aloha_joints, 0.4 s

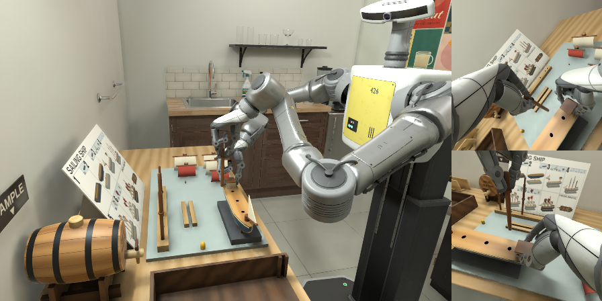R joints 53 50 -56 118 -138 65 -92, 558 -43 104, 0 45 -89, 100 -2 -2, 13, tips 15 31 134, 19 72 136, 7 49 68, -11 47 60. L joints 60 32 -51 125 36 -101 63, 594 15 232, 7 3 -100, -94 32 -6, 0, tips 17 -40 134, 17 -61 135, 7 -48 68, -11 -46 61. Torso joints 753. Base. Camera 721 843 536, -15 -93 -34, -99 15 2
[1.043, 0.551, -0.885, 2.186, 0.635, -1.769, 1.095, 0.00, 0.017, -0.040, 0.134, 0.017, -0.061, 0.135, 0.007, -0.048, 0.068, -0.011, -0.046, 0.061, 0.932, 0.879, -0.977, 2.052, -2.413, 1.128, -1.606, 0.13, 0.015, 0.031, 0.134, 0.019, 0.072, 0.136, 0.007, 0.049, 0.068, -0.011, 0.047, 0.060, 0.753, 0.000, 0.000, 0.000]

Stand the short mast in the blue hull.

[1.008, 0.521, -0.938, 2.259, 0.596, -1.799, 1.128, 0.00, 0.017, -0.051, 0.130, 0.019, -0.051, 0.131, 0.007, -0.048, 0.068, -0.011, -0.045, 0.061, 0.932, 0.878, -0.979, 2.049, -2.412, 1.126, -1.608, 0.00, 0.030, 0.064, 0.121, 0.022, 0.039, 0.122, 0.007, 0.048, 0.068, -0.011, 0.047, 0.060, 0.753, 0.000, 0.000, 0.000]
